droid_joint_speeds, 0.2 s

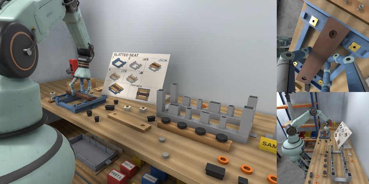R joints -38 53 75 7 61 34, 399 381 55, -28 -1 -96, 96 0 -28, 37, tips 0 -41 146, 6 18 139, -5 18 138. Torso joints 307. Base. Camera -114 -464 354, 74 60 -30, 62 -78 -2

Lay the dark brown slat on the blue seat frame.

[0.00, 0.03, -0.05, -0.03, 0.02, 0.03, 0.85, 0.000, 0.000, 0.000, 0.000, 0.000, 0.000, 0.000, 0.000, 0.000, 0.000, 0.000, 0.000, 0.00]
